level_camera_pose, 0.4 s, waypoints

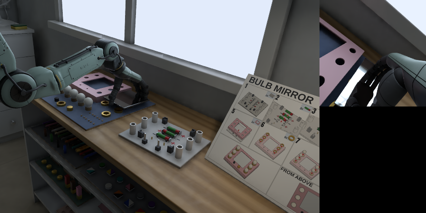R -101 465 1041, 0 100 0, 68 0 73, 115, tips 20 -25 141, 27 136 143, 5 136 144, -16 136 140. Base. Camera 498, 4 43 90, 100 -9 0
R475616510500600500568500573115t500500500i500500500m500500500r500500500 B500500500

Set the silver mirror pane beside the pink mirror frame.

R474613510500600500568500573115t499516505i500489504m500494502r500497501
